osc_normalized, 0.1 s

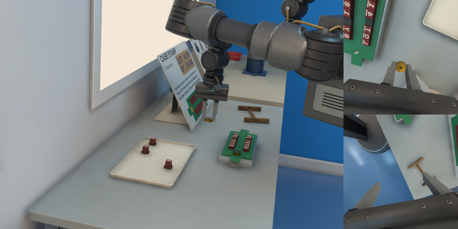R 439 -200 252, 0 0 -100, 93 37 0, 104. L 518 110 80, 4 -4 -100, 77 64 1, 23. Camera -448 1227 561, 68 -66 -31, -68 -73 7

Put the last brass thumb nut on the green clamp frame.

[0.000, 0.000, 0.000, 0.000, 0.000, 0.000, -0.90, -0.117, -0.141, -0.012, -0.003, 0.000, 0.048, 0.65]
